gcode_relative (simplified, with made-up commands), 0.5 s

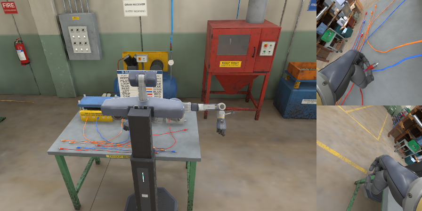R 279 -614 77, 0 -2 -100, -100 -1 0, 9, tips 17 30 106, 18 64 107, 6 43 74, -10 40 66, -22 39 59. L 314 215 51, 2 2 -100, 61 -79 0, 1, tips 17 -35 106, 19 -56 108, 6 -45 63, -10 -42 56, -22 -42 51. Base. Camera -1208 -265 1232, 85 11 -51, 11 -99 -3

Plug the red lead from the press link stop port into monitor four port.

T1 G91 G1 X0.0 Y0.0 Z0.0 A0.0 B0.0 C0.0 S9.0
T2 G91 G1 X32.7 Y-14.6 Z1.7 A0.1 B0.2 C-19.6 S0.0
